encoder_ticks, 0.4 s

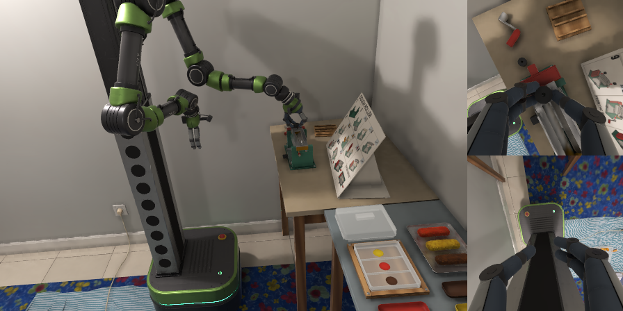R joints -65 -38 123 20 -50 147, 145 -16 962, -1 -4 -100, 0 -100 4, 28, tips 0 -24 146, 12 22 147, -12 22 147. L joints -20 9 78 -12 -44 166, 599 116 940, 17 29 -94, 85 -52 0, 17, tips 0 17 145, 12 -17 146, -12 -17 146. Torso joints 830. Base. Camera 406 -1361 1659, -7 86 -50, 99 1 -12
1307,1614,3446,2274,1476,3725,28,0,-24,146,12,22,147,-12,22,147,1818,2154,2933,1916,1544,3941,17,0,17,145,12,-17,146,-12,-17,146,830,0,0,2048

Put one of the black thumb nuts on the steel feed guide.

1306,1614,3446,2273,1476,3726,29,0,-23,146,12,22,147,-12,22,147,1828,2152,2954,1945,1523,3933,21,0,19,145,12,-20,146,-12,-20,146,830,0,0,2048
